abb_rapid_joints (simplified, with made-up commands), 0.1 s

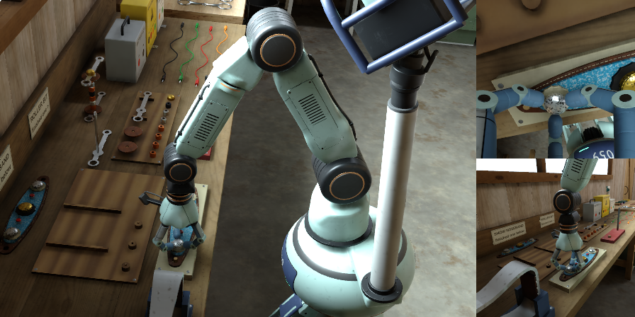R joints -1 17 131 0 25 146, 343 5 32, 0 0 -100, -82 -58 0, 29, tips 0 -24 132, 19 10 132, -19 10 132. Torso joints 273. Base. Camera 379 1095 1090, -12 -80 -59, -99 9 8
MoveAbsJ [-0.9,17.1,130.5,-0.4,24.5,145.9], v10, fine, tool0;
g_MoveTo 28.5;
Set_thumb [0.0,-23.8,132.0];
Set_index [19.3,10.1,131.7];
Set_middle [-18.6,10.2,131.8];
Set_torso [272.7];
Set_base [0.0,0.0,0.0];

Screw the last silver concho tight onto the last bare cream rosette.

MoveAbsJ [-1.0,17.0,130.5,-0.7,24.6,119.3], v20, fine, tool0;
g_MoveTo 30.5;
Set_thumb [0.0,-24.1,131.9];
Set_index [19.7,10.3,131.7];
Set_middle [-20.5,11.2,131.8];
Set_base [0.0,0.1,0.0];
